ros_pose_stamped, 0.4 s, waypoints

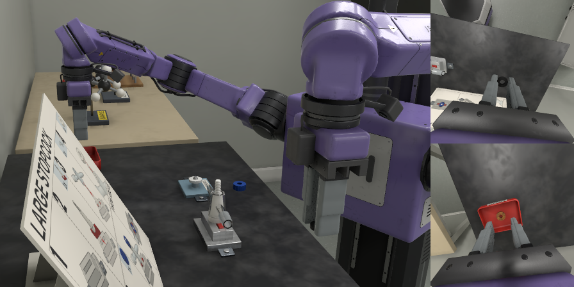R 474 -482 83, 0 0 -100, 47 88 0, 38. L 556 220 161, 0 0 -100, 48 88 0, 23. Base. Camera 1044 522 444, -67 -67 -32, -71 70 3
right_pose: {position: {x: 0.4736, y: -0.4823, z: 0.0827}, orientation: {x: 0.245, y: 0.970, z: -0.002, w: 0.002}}
right_gripper: {position: 0.0376}
left_pose: {position: {x: 0.5563, y: 0.2204, z: 0.1614}, orientation: {x: -0.246, y: -0.969, z: -0.001, w: 0.001}}
left_gripper: {position: 0.0227}
base: {forward: 0.0000, left: 0.0000, turn_left: 0.000}

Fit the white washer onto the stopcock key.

right_pose: {position: {x: 0.4202, y: -0.3422, z: 0.1077}, orientation: {x: 0.245, y: 0.970, z: -0.002, w: 0.002}}
left_pose: {position: {x: 0.5563, y: 0.2205, z: 0.1614}, orientation: {x: -0.246, y: -0.969, z: -0.001, w: 0.001}}
left_gripper: {position: 0.0168}
